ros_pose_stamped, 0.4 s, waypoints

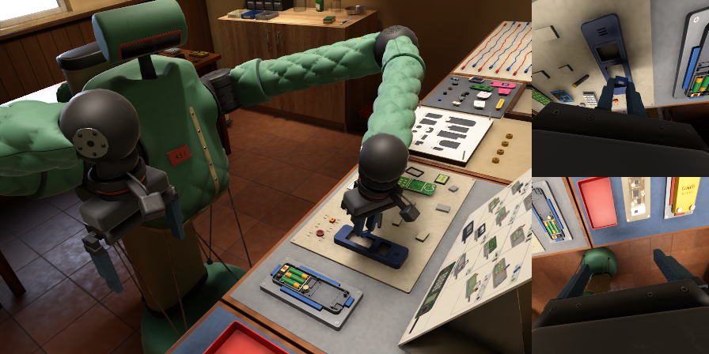R 529 -439 259, 0 0 -100, 0 -100 0, 110. L 689 -30 66, -21 14 -97, -53 -85 -1, 21. Camera 954 -671 659, -53 65 -54, 81 57 -11
right_pose: {position: {x: 0.5288, y: -0.4389, z: 0.2593}, orientation: {x: -1.000, y: -0.001, z: 0.001, w: 0.001}}
right_gripper: {position: 0.1100}
left_pose: {position: {x: 0.6886, y: -0.0301, z: 0.0664}, orientation: {x: -0.954, y: 0.273, z: 0.119, w: 0.038}}
left_gripper: {position: 0.0213}

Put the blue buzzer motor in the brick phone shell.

right_pose: {position: {x: 0.5291, y: -0.4381, z: 0.2596}, orientation: {x: -1.000, y: -0.001, z: 0.001, w: 0.001}}
left_pose: {position: {x: 0.6521, y: -0.1360, z: 0.0656}, orientation: {x: -0.987, y: 0.099, z: 0.124, w: 0.015}}
left_gripper: {position: 0.0174}
